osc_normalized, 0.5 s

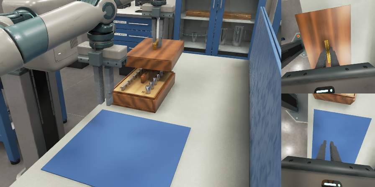R 470 -316 133, 0 0 -100, 100 -3 0, 16. L 490 148 182, 0 1 -100, 100 3 0, 14. Base. Camera 788 -891 484, -30 84 -45, 94 34 0

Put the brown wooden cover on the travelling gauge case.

[0.000, -0.003, -0.001, 0.000, 0.000, 0.000, 0.75, -0.074, -0.591, -0.024, 0.001, 0.001, -0.040, 1.00, 0.000, 0.000, 0.000]
